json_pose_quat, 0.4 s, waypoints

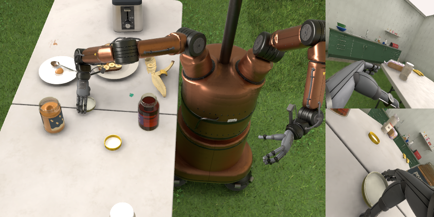R 192 -623 8, 5 -1 -100, 100 0 5, 81, tips 13 -19 99, 18 98 100, 3 98 101, -10 99 97. L 548 102 236, 8 -93 -35, -100 -6 -5, 81, tips 13 10 103, 18 -89 104, 3 -89 105, -11 -90 102. Camera 1420 -239 1399, -66 -2 -75, -6 100 3
{"right": {"position": [0.192, -0.623, 0.008], "rotation": [0.021, 0.706, 0.708, 0.015], "gripper": 0.081, "thumb": [0.013, -0.019, 0.099], "index": [0.018, 0.098, 0.100], "middle": [0.003, 0.098, 0.101], "ring": [-0.010, 0.099, 0.097]}, "left": {"position": [0.548, 0.102, 0.236], "rotation": [0.376, 0.589, -0.571, 0.430], "gripper": 0.081, "thumb": [0.013, 0.010, 0.103], "index": [0.018, -0.089, 0.104], "middle": [0.003, -0.089, 0.105], "ring": [-0.011, -0.090, 0.102]}}

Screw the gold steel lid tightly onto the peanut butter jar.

{"right": {"position": [0.193, -0.622, 0.011], "rotation": [0.021, 0.706, 0.708, 0.016], "thumb": [0.013, -0.018, 0.099], "middle": [0.003, 0.097, 0.100]}}
